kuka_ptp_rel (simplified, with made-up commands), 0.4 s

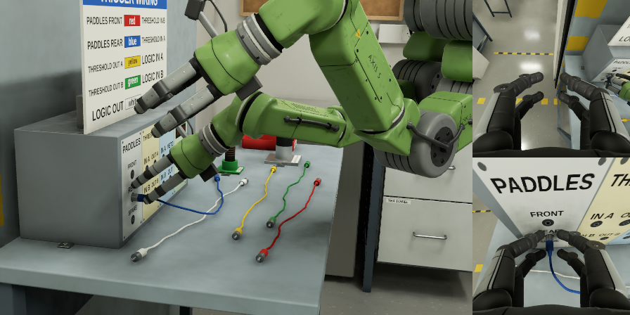R joints -49 14 43 46 -16 -82 167, 614 180 980, 78 -2 -62, -3 -100 0, 18, tips 18 -17 147, 18 17 147, -18 17 146, -18 -17 147. L joints 52 -19 82 75 80 -120 99, 492 468 1173, 79 -1 -61, -1 -100 0, 25, tips 18 21 146, 18 -20 146, -18 -20 146, -18 20 146. Torso joints 745. Base. Camera 239 1187 1300, 20 -95 -23, -98 -21 3

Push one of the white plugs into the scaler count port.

R: PTP_REL {A1 2.48, A2 -12.08, A3 9.35, A4 10.67, A5 5.26, A6 -6.06, A7 -4.79}
R: GRIP(17.5)
L: PTP_REL {A1 -5.94, A2 -6.26, A3 0.01, A4 2.48, A5 6.10, A6 -2.02, A7 -5.73}
L: GRIP(25.6)
SET_base({forward -0.3, left -0.1, turn_left 0.02})
